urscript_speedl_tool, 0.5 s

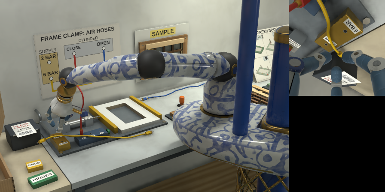R -357 677 1341, -32 90 29, -68 -1 -73, 20, tips 0 -18 147, 16 9 147, -16 9 147. Base. Camera 1587, -1 38 92, 100 2 0

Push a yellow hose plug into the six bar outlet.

speedl(in_tool([-0.019, 0.006, 0.006, -0.13, 0.02, 1.23]), a=5)
rq_move(189)
set_thumb([0.000, -0.011, 0.000])
set_index([0.010, 0.006, 0.000])
set_middle([-0.009, 0.006, 0.000])
set_base([0.000, 0.000, 0.000])
